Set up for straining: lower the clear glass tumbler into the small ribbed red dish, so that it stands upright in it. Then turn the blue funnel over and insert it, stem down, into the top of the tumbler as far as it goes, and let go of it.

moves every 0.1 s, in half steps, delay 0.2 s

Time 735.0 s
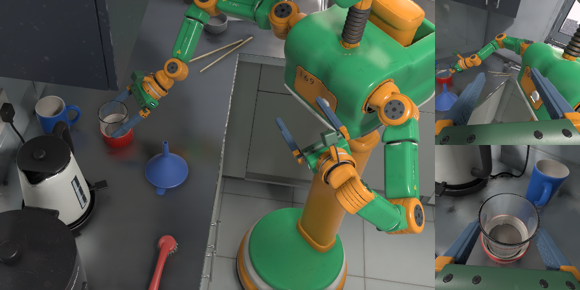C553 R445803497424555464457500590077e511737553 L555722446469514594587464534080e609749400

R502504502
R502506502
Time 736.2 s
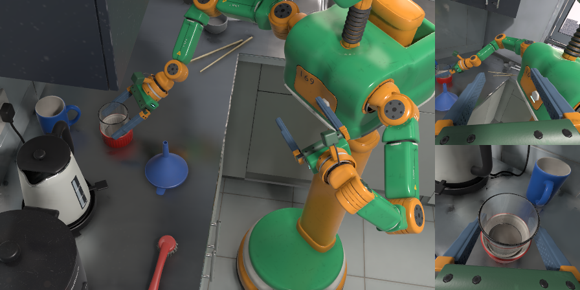C553 R445804497424555464457500590080e511738553 L555722446469514594587464534080e609749400

R535498515
R552496522
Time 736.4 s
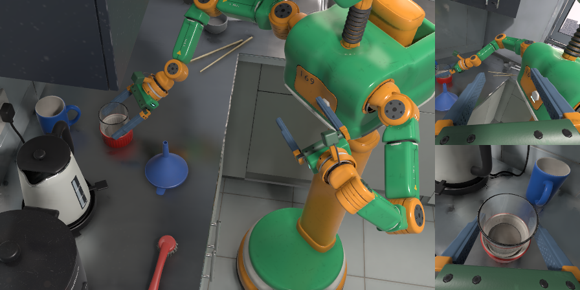C553 R445803497424555464457500590080e511737553 L555722446469514594587464534080e609749400

R557494525 L495508505498498500500
R546492521 L468536513490490500500
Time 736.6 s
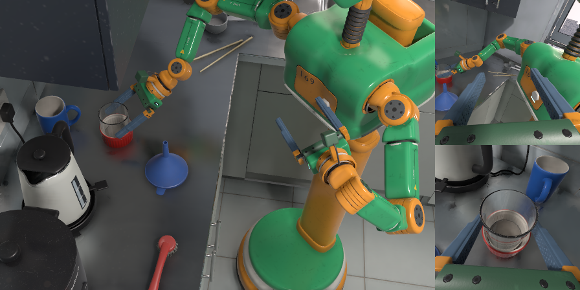C553 R449803499424555464457500590080e514736557 L555722446469514594587464534080e609749400

R531490513 L443562522483482497500
R520492509 L427576526481478497500
